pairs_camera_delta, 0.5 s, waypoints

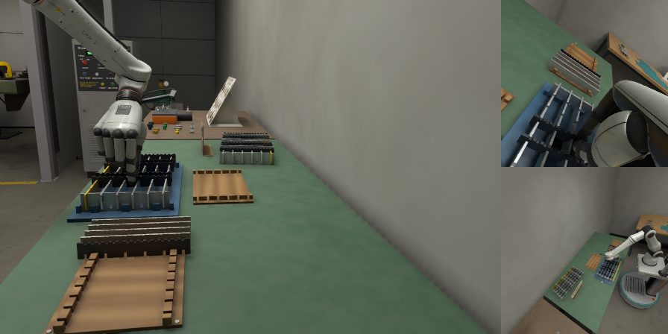R -302 22 951, -2 98 19, 5 19 -98, 0, tips 22 56 175, 23 76 178, 9 65 89, -14 61 79, -31 59 72. Base. Camera 344, 2 -96 -26

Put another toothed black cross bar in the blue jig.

position x=+0 y=+2 z=+1 thumb thumb_x=+1 thumb_y=-4 thumb_z=+0 index index_x=+0 index_y=+5 index_z=+0 middle middle_x=+0 middle_y=+0 middle_z=+0 ring ring_x=+0 ring_y=+0 ring_z=+0 little little_x=+1 little_y=+0 little_z=+0 | base forward=+0 left=+0 turn_left=+0.0
